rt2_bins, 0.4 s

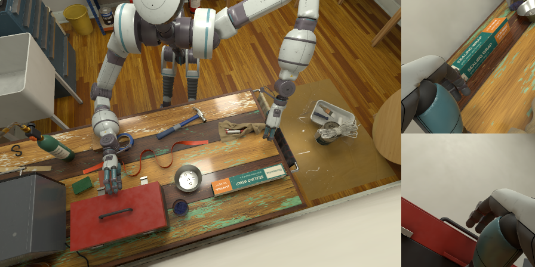R 840 -155 162, 87 32 -38, 35 14 93, 82, tips 21 7 153, 30 109 155, 6 110 155. L 437 572 133, 3 0 -100, -100 8 -3, 75, tips 21 -10 153, 30 -106 155, 6 -106 155. Base. Camera 1023 260 1192, -44 -4 -90, -10 100 0

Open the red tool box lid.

0 143 134 127 128 128 128 83 128 129 128 128 127 128 128 127 128 128 128 128 128 128 128 93 128 128 128 128 128 128 128 128 128 128 128 128
